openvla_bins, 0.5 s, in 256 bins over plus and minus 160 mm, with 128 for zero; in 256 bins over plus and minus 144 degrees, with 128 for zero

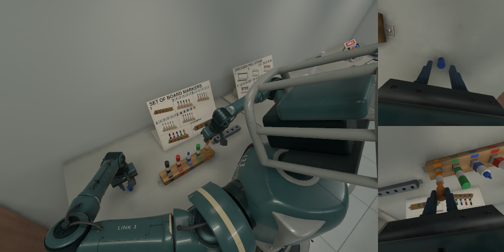R 97 66 866, -17 50 85, -83 39 -40, 20. L -286 279 799, 0 71 70, -83 39 -39, 42. Base. Camera 811, 0 -71 -71

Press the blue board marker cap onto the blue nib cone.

128 142 142 128 128 128 33 128 143 143 128 128 128 32 128 128 128
